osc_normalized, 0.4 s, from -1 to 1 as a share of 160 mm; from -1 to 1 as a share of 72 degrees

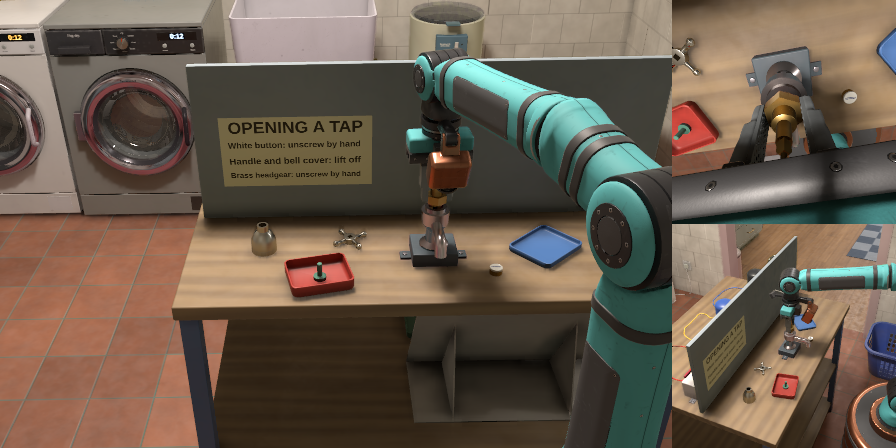R 596 -76 987, 0 0 -100, -36 -93 0, 33. Camera -413 582 1646, 78 -35 -52, -42 -91 -2

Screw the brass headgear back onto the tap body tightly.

[0.000, -0.001, -0.025, 0.000, 0.000, 0.000, 0.58]
